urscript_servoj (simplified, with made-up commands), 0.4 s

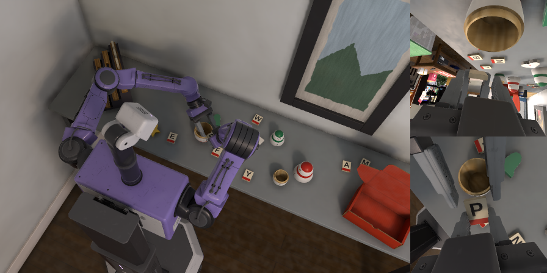R joints 150 9 10 128 43 -15 -91, 440 -132 102, 21 37 -90, 86 -50 0, 35. L joints 102 14 62 80 -5 -63 110, 463 -94 124, -36 -62 -70, 87 -50 0, 52. Torso joints 676. Base. Camera -309 -397 1595, 44 18 -88, 41 -91 2
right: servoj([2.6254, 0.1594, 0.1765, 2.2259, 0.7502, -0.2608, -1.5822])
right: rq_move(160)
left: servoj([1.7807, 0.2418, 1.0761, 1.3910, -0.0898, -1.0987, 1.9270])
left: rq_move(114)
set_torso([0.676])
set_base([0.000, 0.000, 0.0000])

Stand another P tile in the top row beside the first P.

right: rq_move(187)
left: servoj([1.7652, 0.2179, 1.0681, 1.3956, -0.1043, -1.0536, 1.9125])
set_base([0.000, 0.000, -0.0001])
